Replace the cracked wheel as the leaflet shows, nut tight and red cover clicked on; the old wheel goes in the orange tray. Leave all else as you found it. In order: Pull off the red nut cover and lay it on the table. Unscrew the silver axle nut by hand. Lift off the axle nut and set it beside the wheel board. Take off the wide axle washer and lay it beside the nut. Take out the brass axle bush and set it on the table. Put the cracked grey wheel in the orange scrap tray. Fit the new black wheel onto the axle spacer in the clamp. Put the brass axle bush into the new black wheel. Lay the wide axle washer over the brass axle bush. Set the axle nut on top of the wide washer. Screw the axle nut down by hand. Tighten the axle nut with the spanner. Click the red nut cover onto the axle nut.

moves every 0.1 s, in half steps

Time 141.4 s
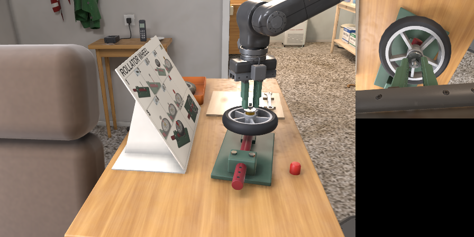C523 R546587455500600500594500534021e628484461

R502500499500396500500
R503500501500394500500
R503498501499394498500
R501498502499396498500
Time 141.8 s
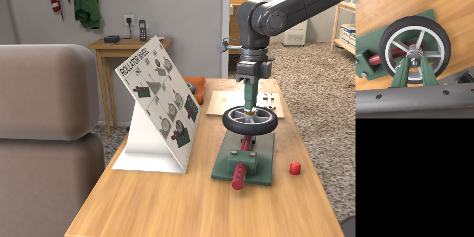C523 R546587455500600500540500591021e628484461

R500500500500396500500
R502498499500394500500
R502496499500394500500
R503498501500394500500
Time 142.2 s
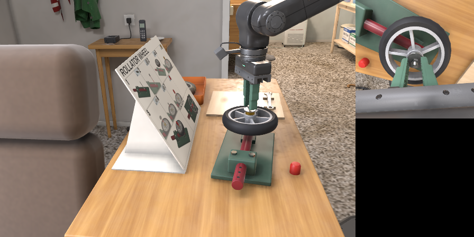C523 R546587455500600500462500592021e628485461

R503500501500394500500
R503498501500396500500
R502498499500396500500
R500498500500394500500
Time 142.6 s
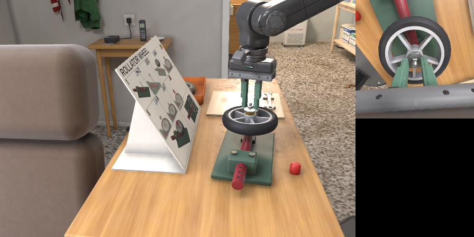C523 R546587455500600500407500537021e628484461

R501498502500394500500
R503498501500396500500
R503498501500396500500
R502500499500394500500
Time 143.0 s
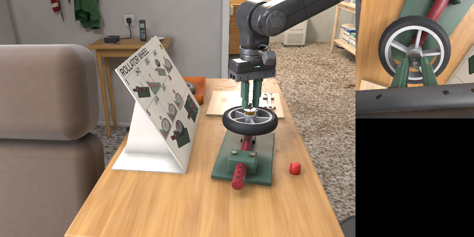C523 R546587455500600500409500459021e628485461

R502500499498394501500
R502498499498402501500
R503498501500440500500
R503498501500480500500
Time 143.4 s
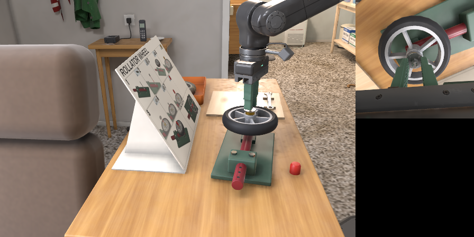C523 R547588455500600500446500416021e628484461

hold
hold
R501498502500500500479
hold
R502500499
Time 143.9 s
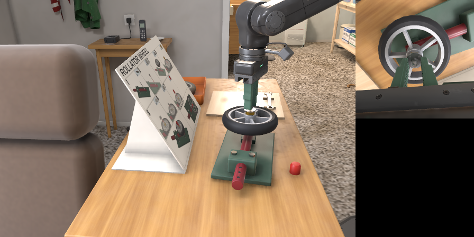C523 R546587455500600500446500416021e628485461

hold
hold
hold
R502498499501508502500
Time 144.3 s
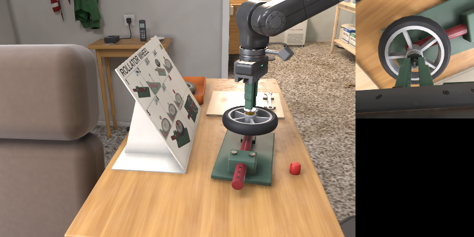C523 R546588455500600500446500416012e628485461

R502498499501544502500
R502498499500584500500
R502498499500602500500
R503498501500604500500
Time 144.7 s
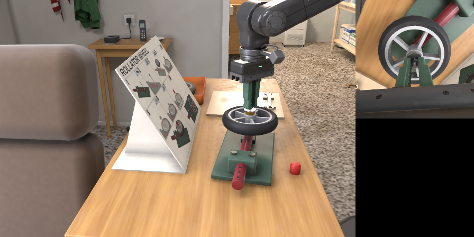C523 R546588455500600500411500455012e628484461

R502498499500606500500
R502498499500606500500
R502498499500604500500
R502498499500604500500
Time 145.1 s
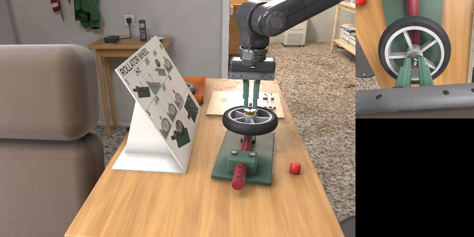C523 R546588455500600500406500533012e628484461

R502498499500606500500
R502498499500606500500
R502498499500606500500
R502498499501606502500
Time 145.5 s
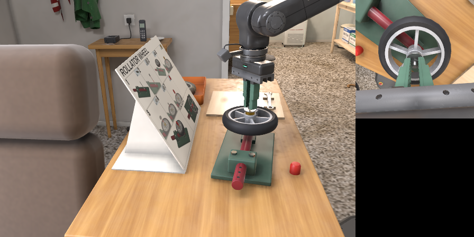C523 R546588455500600500459500591012e628485461

R502498499500604500500
R502498499500604500500
R502498499500606500500
R502498499500606500500
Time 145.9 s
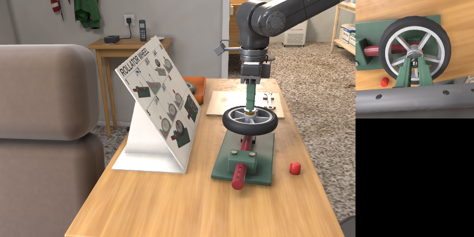C523 R546588455500600500537500593012e628485461

R502498499501606502500
R502498499501606502500
R502498499500604500500
R502498499500604500500
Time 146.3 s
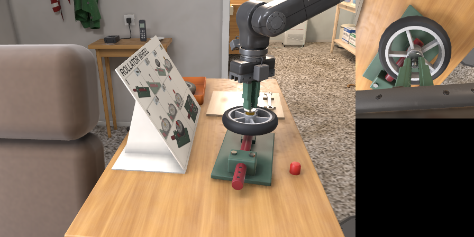C523 R546588455500600500592500538012e628485461

R502498499500606500500
R502498499500606500500
R502498499500606500500
R502498499500604500500
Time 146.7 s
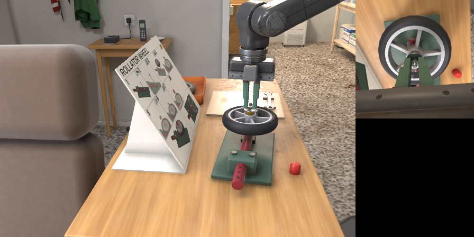C523 R546588455500600500591500459012e628485461

R502498499500604500500
R502498499501598502500
R502498499501562502500
hold
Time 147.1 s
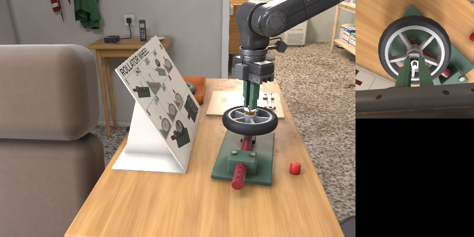C523 R546588455500600500547500412012e628485461

hold
R502498499500500500500
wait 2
R502498499500500500510
R502498499500500500509
hold
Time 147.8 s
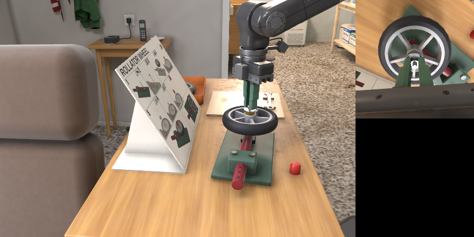C523 R546588455500600500546500411016e628485461

hold
R501498502500492500500
R501498502500456500500
R503498501500416500500
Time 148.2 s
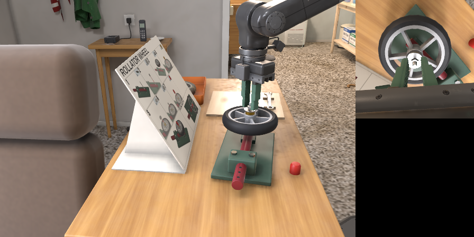C523 R546588455500600500565500424021e628485461

R503498501500398500500
R503498501500394500500
R503500501500394500500
R502500499500394500500
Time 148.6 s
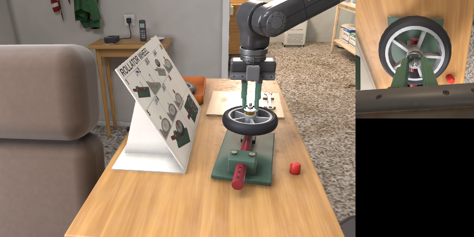C523 R546588455500600501600500495021e628484461

R502498499500394500500
R503498501500396500500
R503498501500396500500
R501498502499394498500
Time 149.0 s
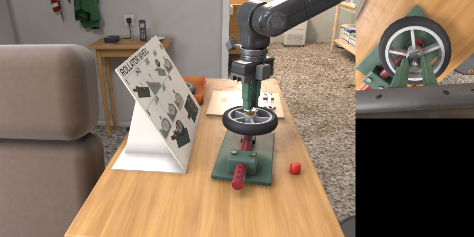C523 R546588455500600500573500568021e628484461

R500498500499394498500
R502500499500396500500
R502498499500396500500
R503498501500394500500
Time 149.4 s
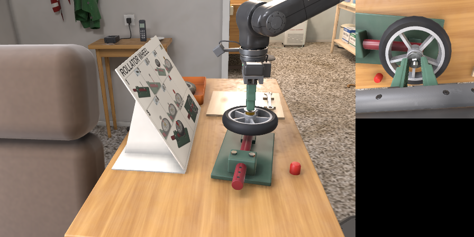C523 R546588455500600500501500600021e628485461

R503500501500394500500
R503498501500394500500
R502498499500394500500
R502498499500396500500
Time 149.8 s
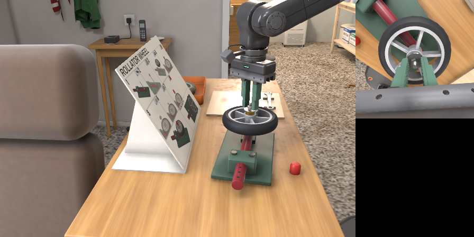C523 R546588455500600500429500570021e628485461

R503498501500396500500
R501498502500394500500
R501500502500394500500
R502500499500396500500
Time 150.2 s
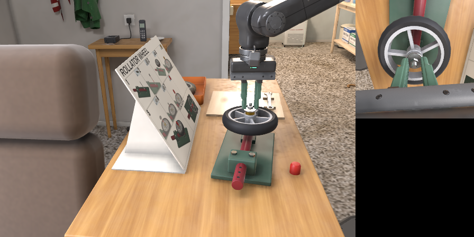C523 R546588455500600500400500497021e628485461

R502498499500396500500
R503498501500394500500
R503498501500394500500
R502498499500402500500
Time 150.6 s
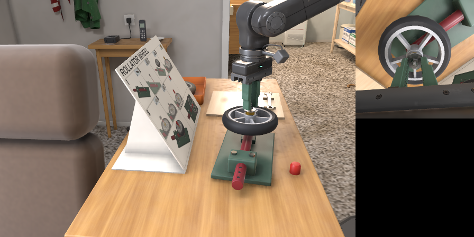C523 R546588455500600500432500426021e628485461

R502498499500440500500
R501498502500480500500
hold
hold
R502500499498500501479
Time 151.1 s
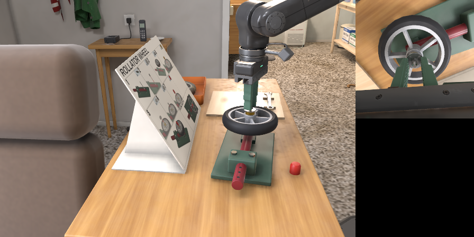C523 R546588455500600501446501416021e628485461

hold
hold
hold
hold
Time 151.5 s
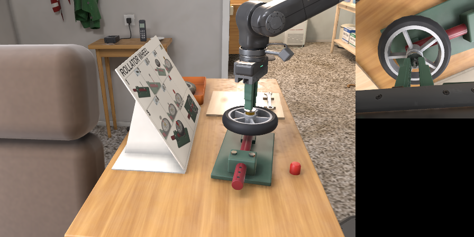C523 R546588455500600500446500416012e628485461

hold
R502498499500508500500
R502498499500544500500
R502498499500584500500
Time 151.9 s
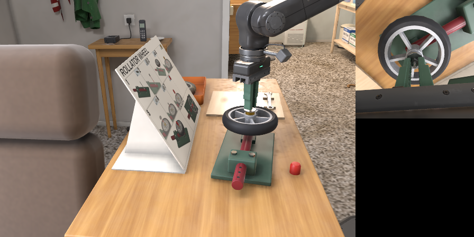C523 R546588455500600500428500430012e628485461

R502498499500602500500
R502498499501604502500
R502498499501606502500
R502498499500606500500
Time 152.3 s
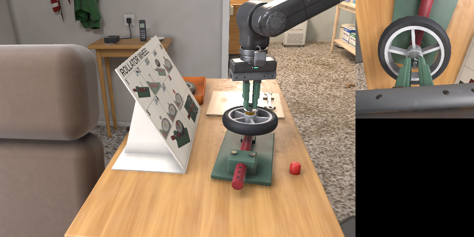C523 R546588455500600500400500504012e628484461

R502498499500604500500
R502498499500604500500
R502498499500606500500
R502498499500606500500
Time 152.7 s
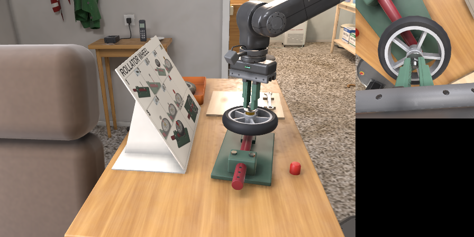C523 R547588455500600500433500574012e628485461

R502498499500606500500
R500498500500606500500
R500498500500604500500
R500498500498604501500
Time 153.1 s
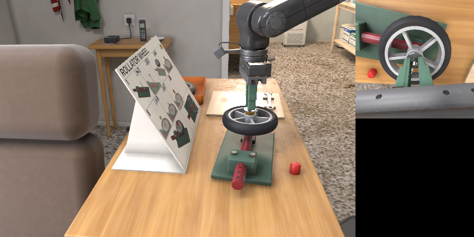C523 R547588455500600500507500600012e627485461

R500498500499606503500
R500498500501606502500
R500498500500604500500
R500498500501604502500
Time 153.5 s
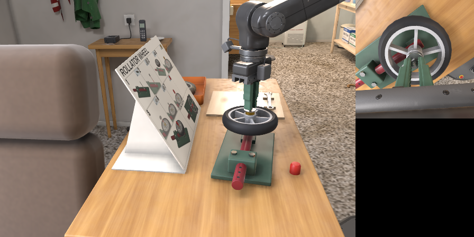C523 R547588455500600500577500564012e627485461

R501498502501606502500
R501498502501606502500
R503498501501606502500
R503498501501606502500
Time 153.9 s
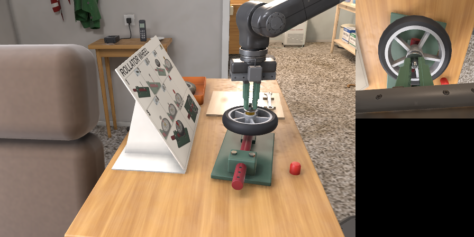C523 R546588455500600500599500489012e628485461

R503498501500604500500
R503498501500604500500
R503498501501606502500
R503498501500598500500
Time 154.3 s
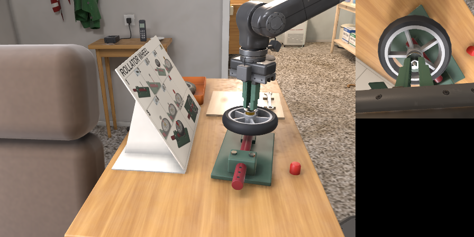C523 R546588455500600500561500421012e628485461

R503498501500560500500
hold
R503498501500504500500
hold
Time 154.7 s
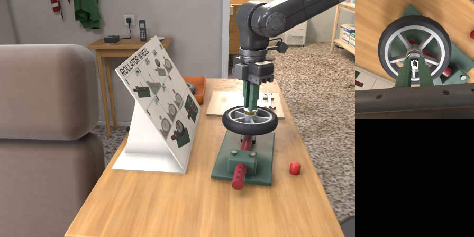C523 R546588455500600500546500411012e628485461

hold
R503498501500500500510
R503498501500500500509
hold
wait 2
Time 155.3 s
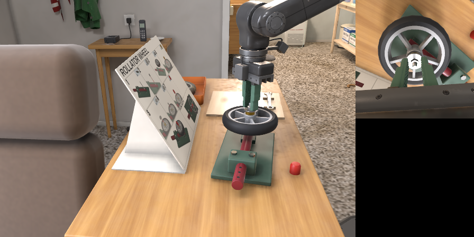C523 R547588455500600500546500411021e628485461

hold
R502498499500492500500
R502498499500454500500
R502498499500416500500
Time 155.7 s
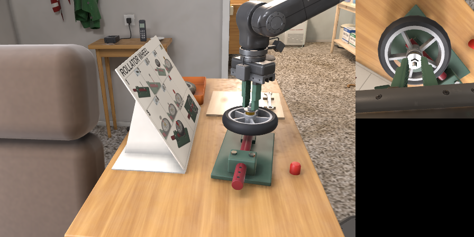C523 R547588455500600500566500425021e628485461

R501498502500398500500
R501498502500394500500
R502500499500394500500
R502500499500396500500
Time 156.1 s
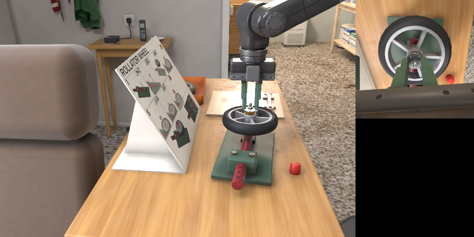C523 R546588455500600500600500495021e627485461

R503498501500396500500
R503498501500394500500
R502498499500394500500
R502498499500396500500
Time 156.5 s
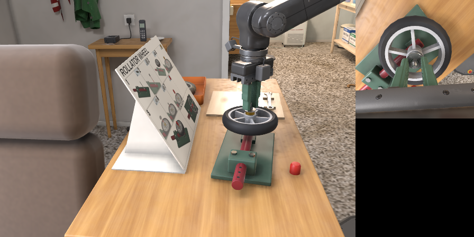C523 R546588455500600500573500569021e628485461

R503498501500396500500
R503498501500394500500
R503498501500394500500
R502500499500394500500
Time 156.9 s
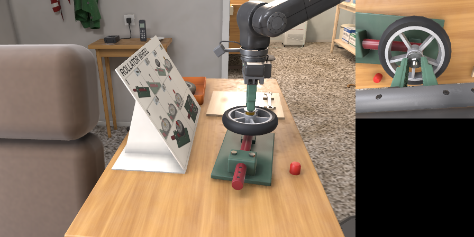C523 R547588455500600500501500600021e628484461

R500500500499394498500
R501498502499396498500
R503498501500396500500
R503498501501394502500
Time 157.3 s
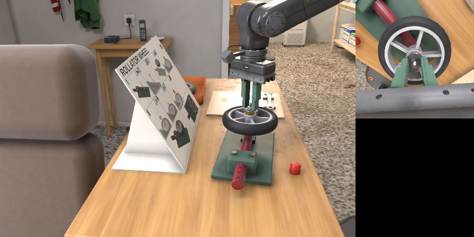C523 R547588455500600500428500570021e627485461

R502498499500394500500
R502498499500396500500
R502500499500396500500
R503498501500394500500
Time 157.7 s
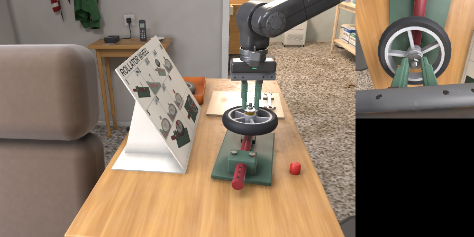C523 R547588455500600500400500497021e628485461

R501498502500394500500
R501498502500394500500
R502498499500394500500
R502498499500402500500
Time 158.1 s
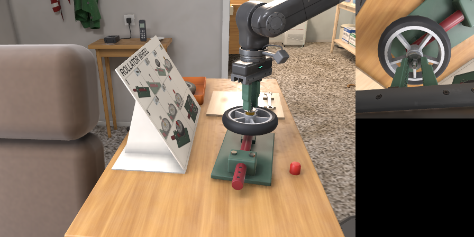C523 R546588455500600500433501426021e627485461

R503498501500440500500
R503500501498480501500
hold
hold
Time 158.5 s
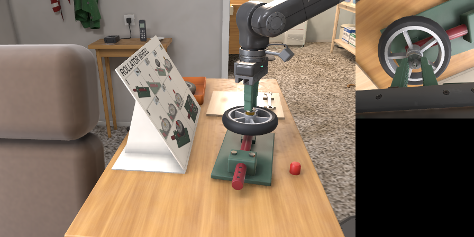C523 R547588455500600500447500415021e628485461

R502498499500500500479
hold
hold
hold
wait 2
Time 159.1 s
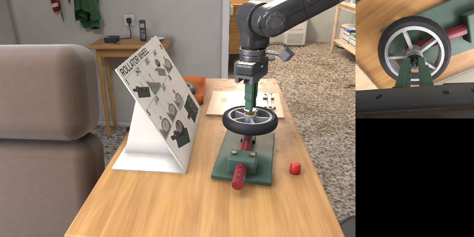C523 R547588455500600500447500415012e628485461

R501498502500508500500
R501498502500546500500
R501498502501586502500
R501498502501604502500
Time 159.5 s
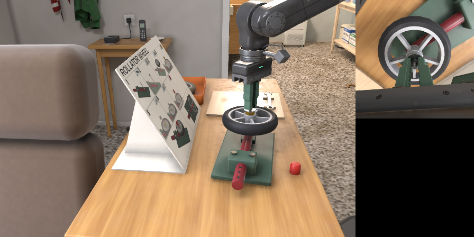C523 R547588455500600500421500438012e628485461

R501498502500606500500
R503498501500606500500
R503498501500606500500
R503498501500606500500
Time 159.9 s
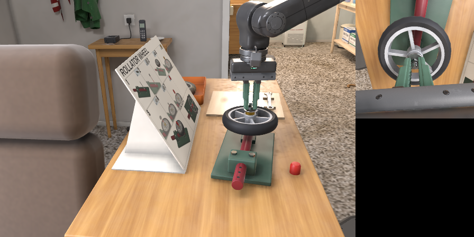C523 R546588455500600500401500514012e628485461

R503498501500608500500
R503498501500608500500
R503498501500606500500
R503498501500606500500
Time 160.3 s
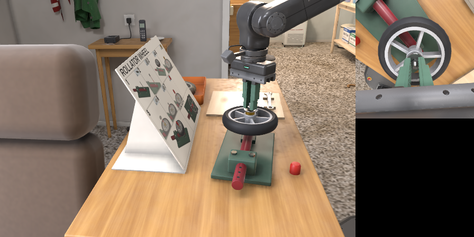C523 R546588455500600500443500582012e628484461

R503498501500606500500
R503498501500606500500
R503498501500608500500
R503498501500608500500
